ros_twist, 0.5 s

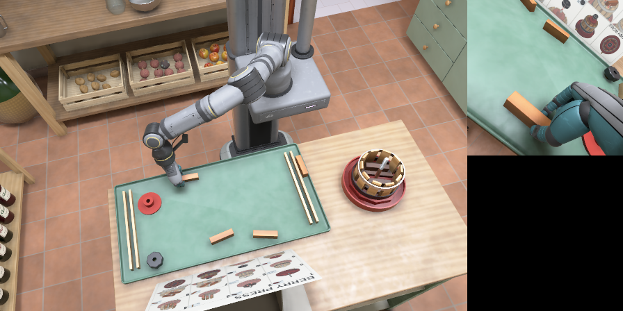R 322 -396 29, -29 15 -95, 96 -3 -29, 6, tips 13 26 104, 13 52 105, 5 37 58. Base. Camera 942 -305 1128, -51 8 -85, 24 97 -5

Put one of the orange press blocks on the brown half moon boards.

twist: {linear: {x: 0.000, y: 0.000, z: 0.062}, angular: {x: 0.00, y: 0.00, z: 0.00}}
gripper: {position: 0.000}
thumb: {thumb_x: 0.000, thumb_y: 0.000, thumb_z: 0.000}
index: {index_x: 0.000, index_y: 0.000, index_z: 0.000}
middle: {middle_x: 0.000, middle_y: 0.000, middle_z: -0.006}
cmd_vel: {linear: {x: 0.000, y: 0.000}, angular: {z: 0.000}}
